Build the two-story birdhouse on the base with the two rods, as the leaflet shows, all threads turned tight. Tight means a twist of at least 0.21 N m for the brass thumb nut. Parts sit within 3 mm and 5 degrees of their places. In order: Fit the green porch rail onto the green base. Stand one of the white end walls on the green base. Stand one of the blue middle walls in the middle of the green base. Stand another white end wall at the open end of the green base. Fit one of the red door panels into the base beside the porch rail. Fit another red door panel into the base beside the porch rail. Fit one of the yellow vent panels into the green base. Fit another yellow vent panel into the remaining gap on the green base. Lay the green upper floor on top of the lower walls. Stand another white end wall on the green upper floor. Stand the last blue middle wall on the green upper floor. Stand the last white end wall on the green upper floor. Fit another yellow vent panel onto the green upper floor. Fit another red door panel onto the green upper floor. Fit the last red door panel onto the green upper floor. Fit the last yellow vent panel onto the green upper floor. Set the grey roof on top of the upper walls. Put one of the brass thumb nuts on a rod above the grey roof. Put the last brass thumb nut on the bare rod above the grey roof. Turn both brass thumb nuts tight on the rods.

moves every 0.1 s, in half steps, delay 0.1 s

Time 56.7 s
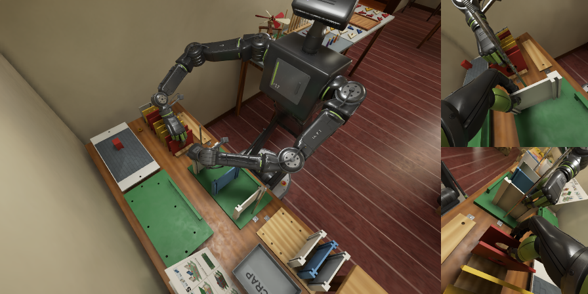C555 R455708409501600500565499424017t515531624i524563625m506563625r490541566l478539559e474636486 L483705378511598515570503429001t515462624i523447626m507446625r490457556l478458551e568652344

hold
Rt500505500i499495500m500495500
Rt500504500i499495500m500495500
Rt500504500i500495500m500495500
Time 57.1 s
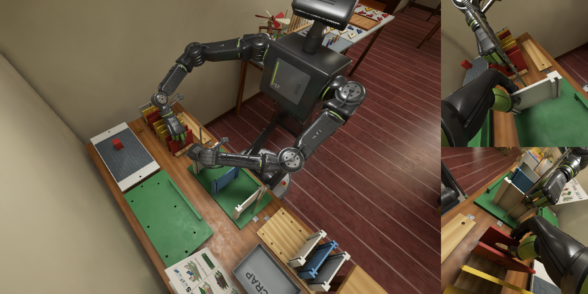C555 R455708409501600500565499424007t515536624i524558625m506558625r490541566l478539559e474636486 L483705378511598515570503429001t515462624i523447626m507446625r490457556l478458551e568652344

Rt500504500i500495500m500495500
Rt500501500i500497500m500499500
Rt501507498i499498499m500497498
Rt501512496i499496498m500495497r500500497l501500498
